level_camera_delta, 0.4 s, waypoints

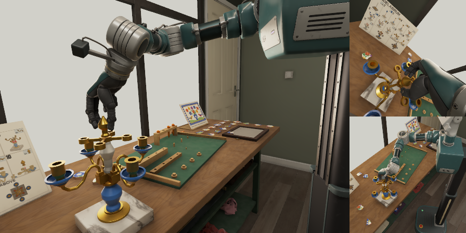R -189 106 487, 0 100 0, -82 0 58, 37, tips 15 21 125, 23 72 125, 6 73 125, -10 40 63, -22 40 56. Base. Camera 399, -1 19 98, 100 4 0

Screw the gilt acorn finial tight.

R500500501499435500501t500500500i500501500m500500500r500500503l501500503 B500500500
